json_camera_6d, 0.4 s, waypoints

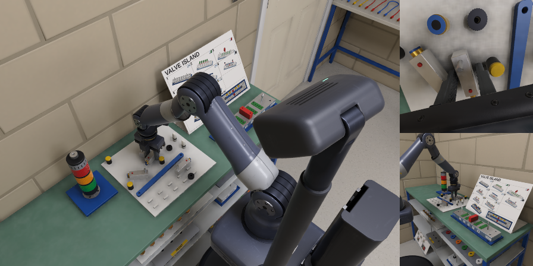R -192 88 1336, 0 65 76, 87 37 -32, 32. Base. Camera 1904, 0 -65 -76
{"arm": {"position": [-0.192, 0.088, 1.336], "rotation": [0.490, -0.667, 0.561, 0.872, 0.372, -0.319], "gripper": 0.032}, "base": [0.000, 0.000, 0.000]}

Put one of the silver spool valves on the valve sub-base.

{"arm": {"position": [-0.192, 0.088, 1.336], "rotation": [0.490, -0.665, 0.564, 0.872, 0.376, -0.315], "gripper": 0.000}, "base": [0.000, 0.000, 0.000]}
